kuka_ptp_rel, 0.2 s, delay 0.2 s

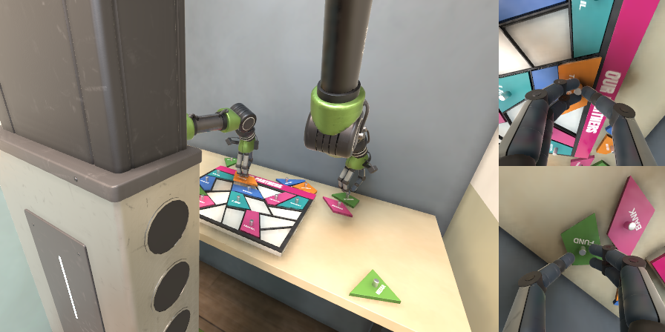R joints 2 20 64 -28 -53 -134, 638 -284 849, 0 0 -100, -79 61 0, 21, tips 0 -19 145, 12 18 146, -12 18 146. L joints -21 -2 95 -19 -58 -148, 490 91 864, -2 -1 -100, 99 10 -2, 0, tips 0 8 145, 12 -12 147, -12 -7 147. Torso joints 744. Base. Camera -284 -296 1267, 83 40 -40, 46 -88 8

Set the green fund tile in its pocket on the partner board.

R: PTP_REL {A1 0.05, A2 0.56, A3 -2.42, A4 -0.71, A5 1.65, A6 1.11}
R: GRIP(8.4)
R: SET_thumb({thumb_x 0.0, thumb_y 3.1, thumb_z 0.0})
R: SET_index({index_x 0.0, index_y -2.3, index_z 0.0})
R: SET_middle({middle_x 0.0, middle_y -2.3, middle_z 0.0})
L: PTP_REL {A1 0.02, A2 0.38, A3 -1.38, A4 -0.10, A5 0.32, A6 0.85}
L: GRIP(0.0)
